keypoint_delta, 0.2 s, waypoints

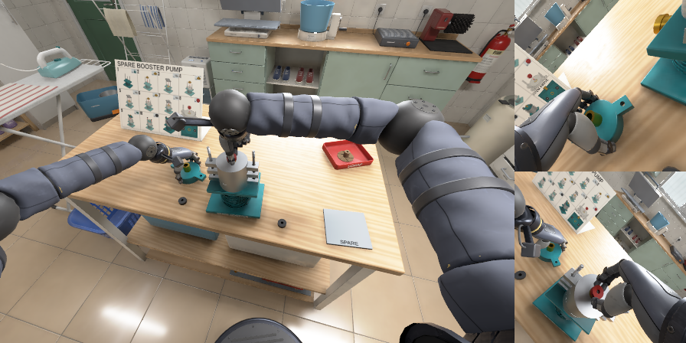R -70 382 405, -1 100 -1, -8 1 100, 18, tips 14 29 124, 23 63 125, 6 62 125, -10 41 57, -21 41 52. L -259 567 512, 0 100 -1, -46 -1 -89, 83, tips 15 0 124, 21 -97 125, 4 -98 125, -12 -94 122, -28 -93 108. Base. Head -6 48. Camera 588, 0 74 67, 100 0 0

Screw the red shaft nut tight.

R497499498490501519514500487t505522493i498488496m500490496r499501500l500501499 L500500500507501513493500487t502482500i499511501m501505501r500503501l500500500 B500500500
